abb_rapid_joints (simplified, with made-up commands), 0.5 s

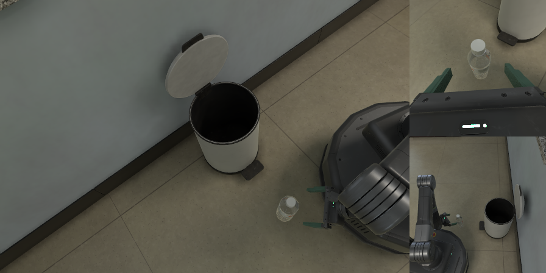R joints -107 79 121 -138 58 18, 23 389 245, 42 57 -70, 81 -59 0, 110. Torso joints 28. Camera -82 664 1332, 43 -4 -90, -38 -91 -14
MoveAbsJ [-106.9,78.7,120.6,-138.4,58.4,18.3], v10, fine, tool0;
g_MoveTo 110.0;
Set_torso [27.6];

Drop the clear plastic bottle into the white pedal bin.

MoveAbsJ [-100.6,85.2,112.5,-142.6,58.5,15.2], v150, fine, tool0;
g_MoveTo 106.0;
